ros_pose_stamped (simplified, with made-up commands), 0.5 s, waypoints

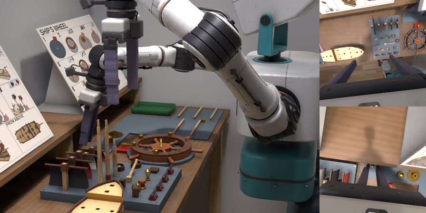R 606 -10 53, 24 0 -97, -1 -100 0, 24. L 380 290 289, 0 0 -100, 0 -100 0, 128. Base. Camera 1 1392 584, 25 -93 -27, -97 -26 -1
right_pose: {position: {x: 0.6063, y: -0.0103, z: 0.0526}, orientation: {x: -0.993, y: 0.003, z: -0.121, w: 0.000}}
right_gripper: {position: 0.0239}
left_pose: {position: {x: 0.3799, y: 0.2899, z: 0.2894}, orientation: {x: 1.000, y: 0.001, z: 0.000, w: 0.001}}
left_gripper: {position: 0.1280}
base: {forward: 0.0000, left: 0.0000, turn_left: 0.000}

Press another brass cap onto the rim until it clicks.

right_pose: {position: {x: 0.6051, y: -0.0116, z: 0.0156}, orientation: {x: -0.993, y: 0.003, z: -0.121, w: 0.001}}
left_pose: {position: {x: 0.3801, y: 0.2898, z: 0.2893}, orientation: {x: 1.000, y: 0.001, z: 0.000, w: 0.001}}
